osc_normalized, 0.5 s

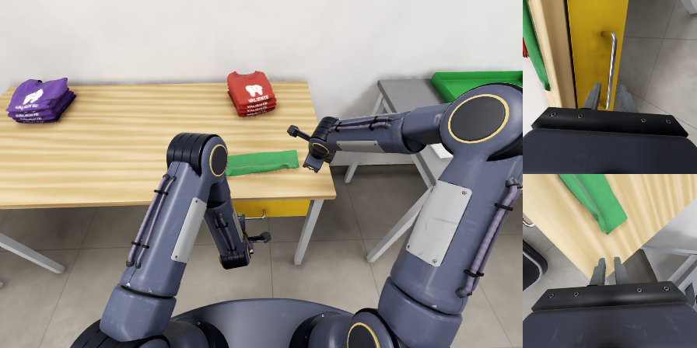R 580 -188 939, 44 -5 -90, 79 -46 41, 16. L 466 58 750, 76 0 -65, -65 0 -76, 33. Base. Head -2 52. Camera 49 -4 1556, 61 -2 -79, -4 -100 0

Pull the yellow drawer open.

[0.000, 0.002, -0.001, 0.000, 0.000, 0.000, 0.71, 0.138, -0.008, -0.121, 0.001, -0.005, 0.001, 0.41, 0.000, 0.000, 0.000, 0.000, 0.000]
